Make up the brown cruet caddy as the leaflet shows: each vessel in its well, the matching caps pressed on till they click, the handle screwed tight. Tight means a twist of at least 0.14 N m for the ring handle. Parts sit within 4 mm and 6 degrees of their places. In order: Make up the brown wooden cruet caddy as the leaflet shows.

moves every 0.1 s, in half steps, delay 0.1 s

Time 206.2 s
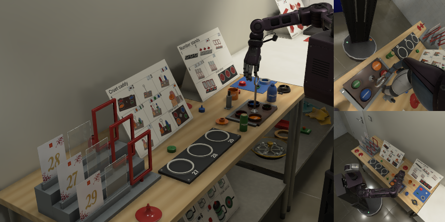C525 R597676724513593535467538413038t513522604i518557606m503589605r489590602l476587586e658611715

R505512497500414500500e475484491
R502524498500442500500
R500536498500470500500
R499538496500492500500
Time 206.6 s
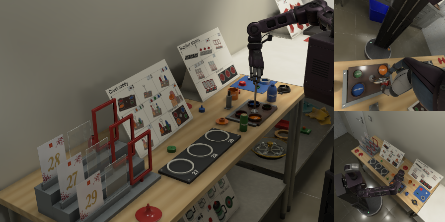C525 R597679723493593537517537409038t513522604i518557606m503589605r489590602l476587586e653608713

R498528498500522500500
R496516497502550500500
R496506499502584500500
R496500501500610500500e520492504
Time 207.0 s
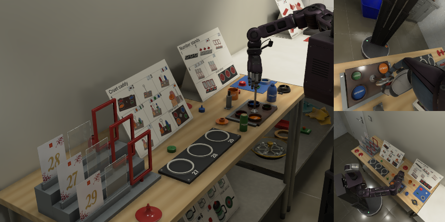C525 R597685723501593538497538407038t513522604i518557606m503589605r489590602l476587586e653612714

R495498503500622500500
R495498503500624500500t499500500i499500499
R497498504500624500500
R499498504500624500500e530492503
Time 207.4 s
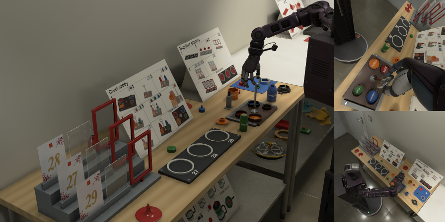C525 R597685724530593524428538442038t512522604i518557605m503589605r489590602l476587586e657609714

R499498504500626500500i499499499e530496503
R501498504500626502500t501500500i499498500e526502505
R503498505502626500500t502500500e518494501
R506498503502628500500e514496501
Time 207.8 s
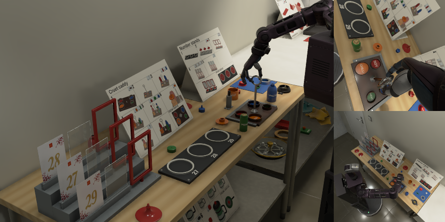C525 R597685725537593492409538519038t511522604i517556605m503589605r489590602l476587586e662608715

R506500501500626500500
R506500501500628500500
R506498499500624500500e490504500
R507498497502622500500
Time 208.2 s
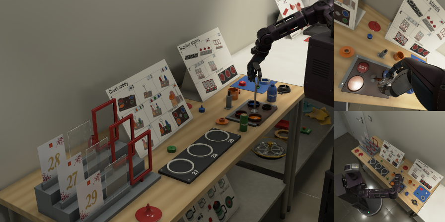C525 R598685725518593466457538582037t512522604i517555605m503589605r489590602l476587586e662607715

R507500497502602500500
R503500496500574500500
R501498496500540500500
hold
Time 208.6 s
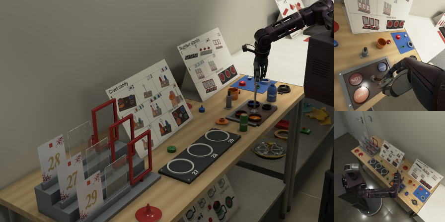C525 R598685724494593463515538591038t512522604i517555605m503589605r489590602l476587586e660608715

hold
hold
R496496497500482500500
R494490497500460500500e506492499
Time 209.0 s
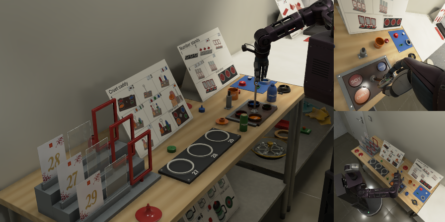C525 R598685724493593463516537591038t512522604i517555605m503589605r489590602l476587586e660608715

R492480497500430500500i501502501e514492501
R492472497500404500500e522494502
R492468497500390500500i501501500e526496503
R494470497500388500500e522500502
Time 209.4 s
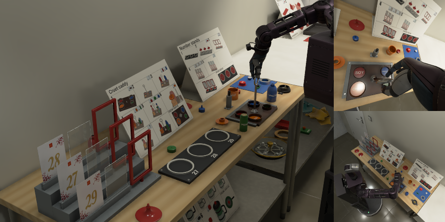C525 R598681724513593465467537586038t513522604i517557606m503589605r489590602l476587586e663606715

R495474495500388500500e516506503
R493478493500386500500e509514504
R493486493500386500500e501520504
R497496491500384500500e497524504
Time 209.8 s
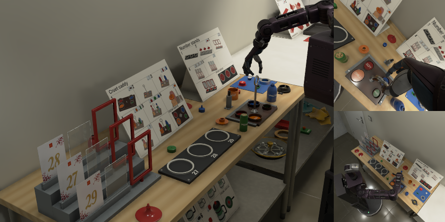C525 R597676724534593485415537537038t513522604i518556605m503589605r489590602l476587586e666607715

R499500492500384500500
R500500490500386500500
R500498490500386500500
R500498490502386500500e474512499
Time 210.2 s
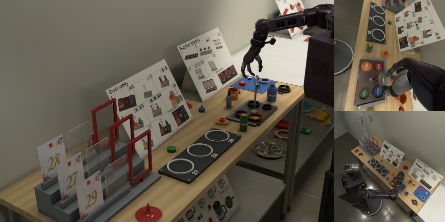C525 R597675724534593514415537463038t513522604i518556605m503589605r489590602l476587586e664613716

R502500490502386500500e469484494
R503500492500386500500e465466490
R503500492500386500500e462460487
R503502494500392500500e464468487
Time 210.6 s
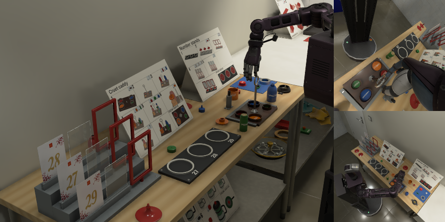C525 R597676723513593535467537413038t513522604i518556605m503589605r489590602l476587586e659611715

R503514496500414500500
R503526496500442500500
R502536498502470500500e492518501
R500538498502494500500e492516501
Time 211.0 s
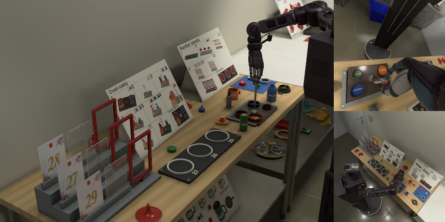C525 R597679723493593536517537409038t513522604i518556605m503589605r489590602l476587586e653609713

R499528496500522500500e498512502
R496516497500550500500e504508503
R496504499500582500500e511502504
R496500501500608500500
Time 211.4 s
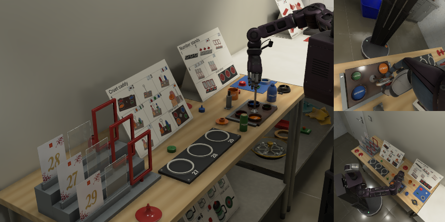C525 R597685723501593537496537407038t513522604i518556605m503589605r489590602l476587586e653611714

R495498503500622500500
R495498503500626500500
R495498503500624500500
R499498504500624500500i499500501e528490503
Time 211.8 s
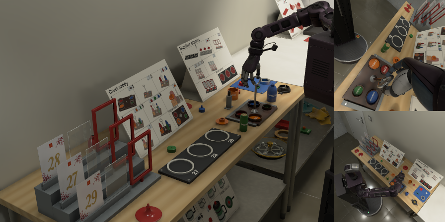C525 R597685724529593523428538442038t512522604i518557605m503589605r489590602l476587586e657610714

R501498504502626500500e530500505
R501500504500626500500e524502504
R503500505500626500500e516494501
R504498503500626500500e512496500
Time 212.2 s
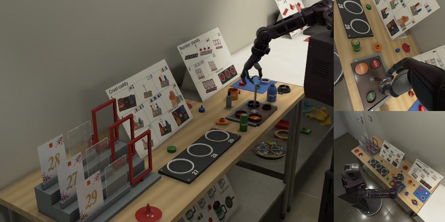C525 R597685725537593492409538518038t512522604i517557606m503589605r489590602l476587586e662608715

R506498501502628500500
R506500499502626500500
R506498499500626500500e492498499
R507498497500620500500
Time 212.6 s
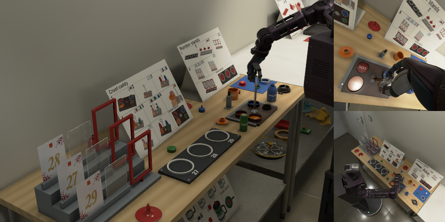C525 R598685725517593467457537582038t512522604i517557606m503589605r489590602l476587586e662606715

R507500497500600500500
R503500496500574500500
R501498496500540500500
hold
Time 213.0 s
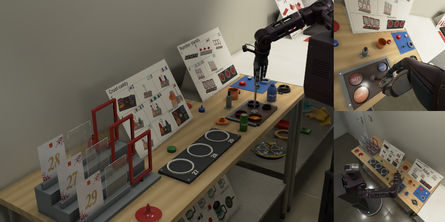C525 R598685724494593463515538591039t512522604i517556606m503589605r489590602l476587586e660607714

Ri501500499
Ri502501499
R498498498500498500500i502502498
R496496497500484500500i500501500
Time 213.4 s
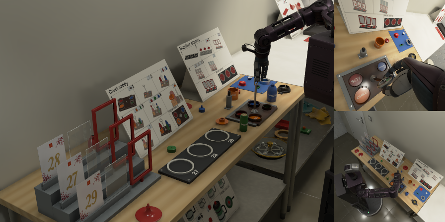C525 R599685724493593463517538591039t512522604i518557605m503589605r489590602l476587586e660607714

R495490495500462500500i499500500
R492480497500430500500i499499501
R492472497500404500500e522494502
R492470497500390500500e520494502
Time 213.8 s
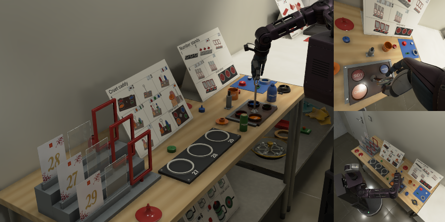C525 R598682724506593463484538591039t513522604i518557605m503589605r489590602l476587586e662607715

R492470497502386500500e520496502
R495474495502388500500
R495478493500386500500
R495488493500386500500
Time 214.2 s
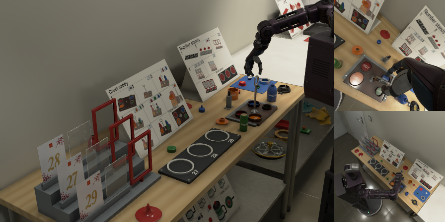C525 R597677724531593479424537553038t513522604i518557606m503589605r489590602l476587586e665606715

R495494493500386500500
R497498491500386500500e489522502
R498500489500386500500e484520501
R500500490500386500500e480520500
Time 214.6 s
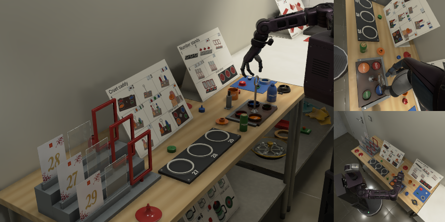C525 R597675724537593507409537481038t513522604i518557606m503589605r489590602l476587586e665611716

R502498490500386500500e476518500
R502500490500384500500e470494495
R504500491502386500500e467466490
R503500492502388500500e464458487
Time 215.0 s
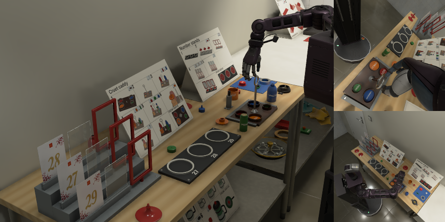C525 R597676724520593531451537421038t513522604i518557606m503589605r489590602l476587586e660614715

R505502495500392500500e466468488
R505514497500412500500
R503526496500442500500
R501536496500470500500e490518500
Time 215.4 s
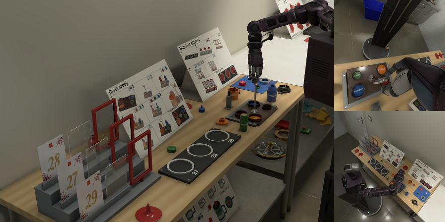C525 R597678723495593537511537408038t513522604i518557606m503589605r489590602l476587586e654608713

R500538498500494500500
R498528498502522498500
R496516497502550498500
R494506499500582500500
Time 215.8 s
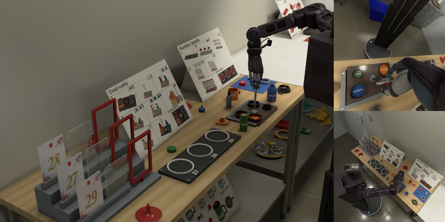C525 R597684723497593537509537408038t513522604i518557606m503589605r489590602l476587586e653611714

R494500501500606502500
R495498503500618500500e522482502
R495498503500622500500
R497498504500622500500i499499499e524484502
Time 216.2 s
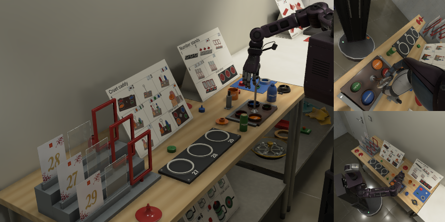C525 R597685724523593530444538426038t512522604i518557606m503589605r489590602l476587586e656611714

R499498504502620500500t500501500e530492503
R501498506502620500500t500501500i499499499e528494503
R501498504500620500500e522500504
R504498503500622502500t501500500i500499500e520494502
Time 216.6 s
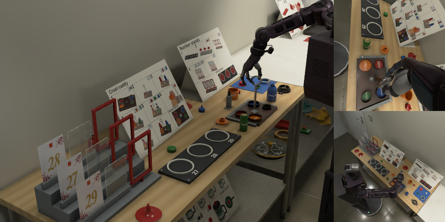C525 R597685725538593503408538494038t511523604i517557605m503589605r489590602l476587586e660608715

R504500503500622500500t502500500i500499501e514496501
R506498503500622500500i501500502
R506498501500620500500t503500500
R504498499502598500500i501502501
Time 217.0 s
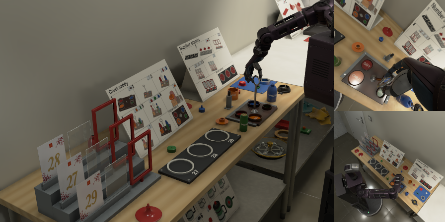C525 R598685725527593473435538566037t512523604i518556606m503589605r489590602l476587586e663607715

R503500496500576500500e496508501
R503500496500568500500i500503499
R503500496500570500500t501500500i499500499
R503498496500572500500i499499498
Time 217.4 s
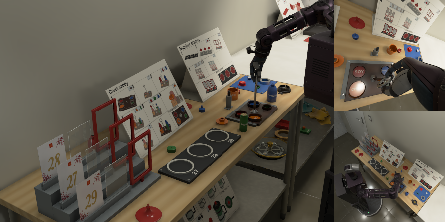C525 R598685725508593463480538591038t512523604i518557606m503589605r489590602l476587586e662607715

R501498494500570500500t500501500i498499498
R503498494500566498500i498498498e480496496
R503498496500560498500t504500500i498497499
R503498496500552500500t508500500i498496500
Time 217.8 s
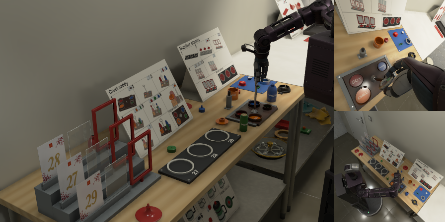C525 R598685724490593464524538589038t507523604i517557604m503589605r489590602l476587586e659607714

R501498496500544500500t511500500i499495501e489494496
R499498496500536498500
R497498495500528498500
hold
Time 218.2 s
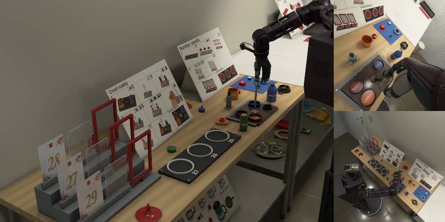C525 R598685725480593469549537579038t507521603i518555606m503589605r489590602l476587586e657606714

R497500495498508500500t510501500i500503499
Rt514501500i499505499
R499500496t517500500i498508499
Rt520499500i497509500
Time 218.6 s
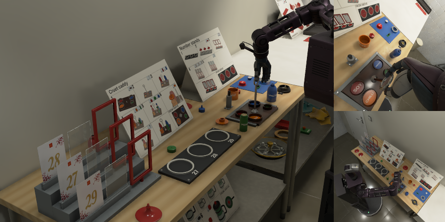C525 R598685724478593469552538577037t507523603i519555604m503589605r489590602l476587586e656606713

Ri495509501
R500500498500506498500i495506502
hold
hold
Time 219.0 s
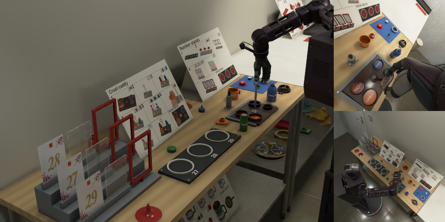C525 R598684724478593470552537577037t507524603i518556605m503589605r489590602l476587586e656606713

hold
hold
R500502500498480498500
R500502500498452498500
R498502502498432498500
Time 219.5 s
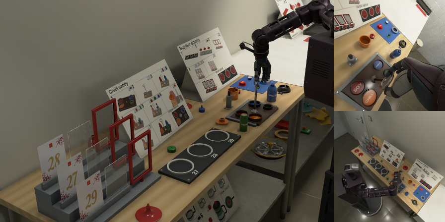C525 R598684724480593469548537580037t508523603i518556605m503589605r489590602l476587586e657606714

R495498503498422500500e518500503
R494486501498420500500
R494472501500426498500t496500500i504502501
R494456499500436498500t487502499i505501501
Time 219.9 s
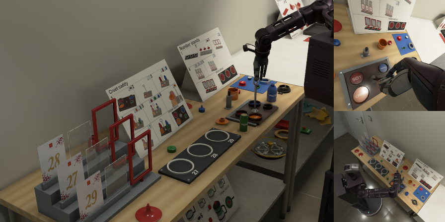C525 R599684725499593462501538593038t521523603i515557605m503589605r489590602l476587586e661606714

R494446497500448500500t486503499i504497500
R497444495500462500500i500498500
R497448495500474500500
R499468496i498499500e507480495
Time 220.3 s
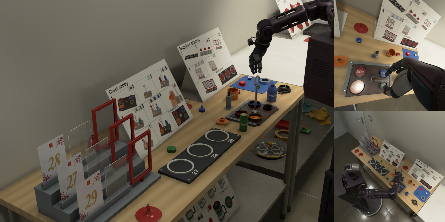C525 R598674725514593465466537586037t508524603i519557606m503589605r489590602l476587586e665602714

hold
R498498498500500500500
hold
hold
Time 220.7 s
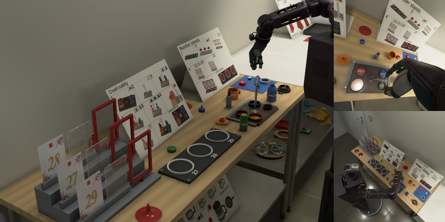C525 R598670725515593466462537584036t508524602i517556606m503589605r489590602l476587586e665600713

hold
Rt500497501i501505501r500498500
Rt501486503i501514501m501500500r500482501l501494503
Rt503475502i502524500r501459490l502471504
Rt505474500i502524498m502500500r502449465l506450488
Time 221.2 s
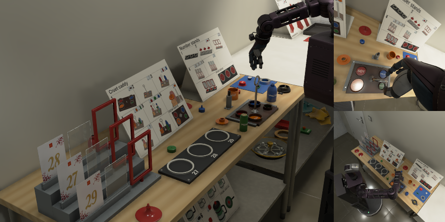C525 R598670725515593466462537584044t508520604i518562607m504589605r489584603l477585587e665600713

Rr502466457l505456466
Rt502488498r502487469l506479462
Ri500503500r501498488l501497476
hold
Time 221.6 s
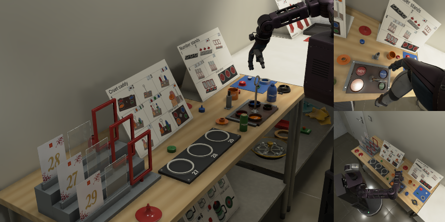C525 R598670725515593466462537584081t512494604i520586605m505589605r492534562l483532560e665600713

Ri500502500r500500496l500500497
hold
Ri500501500r500500498
Rr500500499
